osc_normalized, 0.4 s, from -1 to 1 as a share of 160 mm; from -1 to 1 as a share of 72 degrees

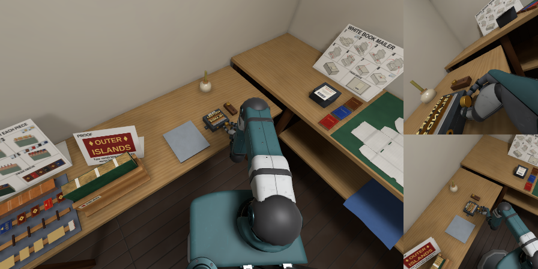R 629 -10 34, 80 54 -25, 53 -84 -11, 17, tips 11 24 124, 18 67 125, 6 45 69. Base. Head -2 58. Camera 9 171 923, 53 -2 -85, -3 -100 0

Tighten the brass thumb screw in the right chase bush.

[0.000, 0.000, 0.000, 0.000, 0.000, 0.000, 1.00, -0.030, 0.075, 0.000, 0.042, -0.074, -0.005, 0.000, 0.000, 0.000, 0.000, 0.000, 0.000, 0.000, 0.000]
